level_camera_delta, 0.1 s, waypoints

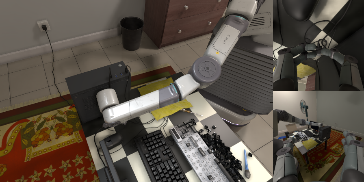R 203 349 1204, -28 7 -96, -96 -3 28, 126, tips 0 -75 146, 12 74 147, -12 74 147. L -58 788 425, 11 97 21, -89 0 46, 11, tips 0 15 130, 12 -14 130, -12 -12 131. Camera 839, 4 80 60, 100 -5 0

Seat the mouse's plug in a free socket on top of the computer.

R500500500500500500500 L500480500499500501489t500493496i500505498m500507496
